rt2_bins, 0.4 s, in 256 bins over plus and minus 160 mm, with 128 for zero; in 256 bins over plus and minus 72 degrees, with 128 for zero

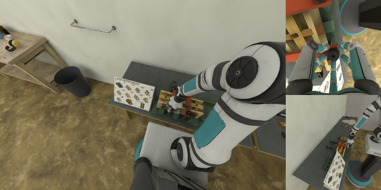R 373 62 210, 0 0 -100, -40 92 -1, 46, tips 0 -31 147, 29 -9 147, 18 25 147, -18 25 147, -29 -10 147. Base. Camera 6 207 949, 48 14 -86, 29 -96 0

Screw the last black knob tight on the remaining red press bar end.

0 128 128 128 128 128 208 189 128 131 128 124 129 128 126 125 128 129 125 128 131 129 129 128 128 128
